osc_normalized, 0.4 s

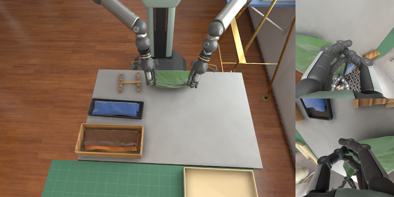R 706 -37 872, 45 20 -87, -89 1 -45, 0, tips 0 -2 143, 23 -5 143, 0 12 150, -23 -8 143. L 714 194 873, 44 -29 -85, 89 -1 46, 0, tips 0 3 143, 23 8 143, 0 -10 150, -23 7 143. Base. Camera 1456 16 1870, -54 -6 -84, -5 100 -4

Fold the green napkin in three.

[0.101, 0.000, 0.028, -0.003, 0.048, 0.011, 1.00, 0.000, 0.000, 0.000, 0.000, 0.000, 0.000, 0.000, 0.000, 0.000, 0.000, 0.000, 0.000, 0.111, -0.002, 0.028, -0.037, 0.055, -0.011, 1.00, 0.000, 0.000, 0.000, 0.000, 0.000, 0.000, 0.000, 0.000, 0.000, 0.000, 0.000, 0.000, 0.000, 0.000, 0.000]
